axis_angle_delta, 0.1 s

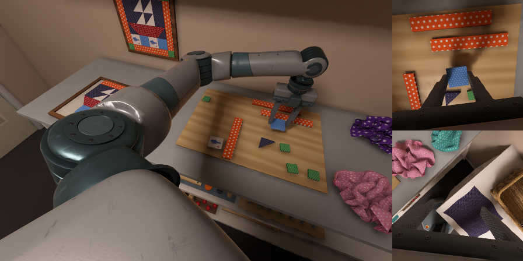R 452 -367 273, 0 0 -100, -32 -95 0, 128. L 661 231 61, 0 1 -100, 57 -82 0, 54. Base. Head 52 50. Camera 103 59 581, 39 51 -77, 79 -61 0

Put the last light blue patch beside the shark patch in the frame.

right position: 0.0 0.1 0.0; rotation: -0.94 -0.33 -0.01 0.1
left position: -5.8 5.4 0.8; rotation: -0.32 0.31 -0.89 1.1; gripper: 4.7
base: 0.0 0.0 0.0
head: -0.1 0.0
